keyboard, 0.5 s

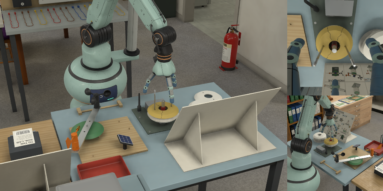R 86 813 1476, 2 100 0, 99 -2 -15, 142, tips 0 -82 147, 71 41 147, -71 41 147. Base. Camera 979, 0 49 87, 100 0 0

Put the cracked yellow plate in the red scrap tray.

> a1 f81 s1
